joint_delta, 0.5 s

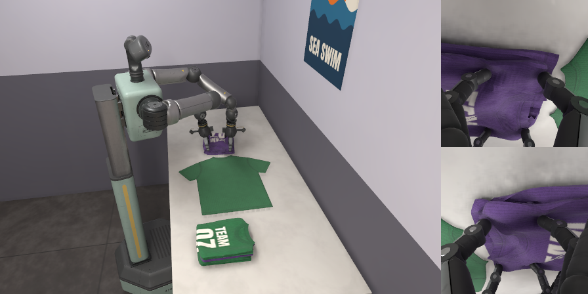R joints 86 -18 -116 75 -68 -8 116, 455 138 835, 17 -4 -98, 37 93 2, 59, tips 0 -40 145, 23 98 133, 0 37 147, -23 102 129. L joints 89 7 -124 67 -60 14 -138, 583 80 829, -5 1 -100, -37 -93 1, 60, tips 0 40 145, 23 -103 129, 0 -38 146, -23 -103 129. Torso joints 786. Base. Camera -151 -1500 1939, 33 77 -54, 92 -40 -1

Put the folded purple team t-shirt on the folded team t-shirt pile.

R494498495491505498494501t500500500i500505495m500501500r500501499 L495498498494504500498501t500500500i500500500m500499501r500500500 B500500500
